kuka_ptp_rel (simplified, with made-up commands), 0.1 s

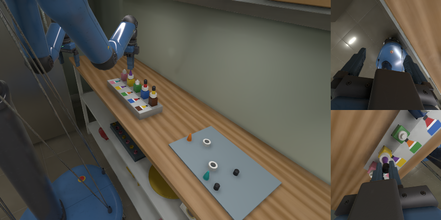R joints -43 33 76 0 -109 88, 478 152 160, 1 0 -100, -71 -71 0, 17. L joints 58 -12 127 0 -113 -17, 227 450 115, 2 4 -100, 66 -75 -1, 94. Torso joints 784. Base. Camera 9 -704 555, 55 61 -57, 78 -61 10

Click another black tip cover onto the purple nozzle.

R: PTP_REL {A1 -0.08, A2 0.14, A3 -0.32, A4 -0.02, A5 0.16, A6 0.07}
R: GRIP(10.4)
L: PTP_REL {A1 0.05, A2 0.07, A3 -0.10, A4 0.01, A5 0.01, A6 -0.04}
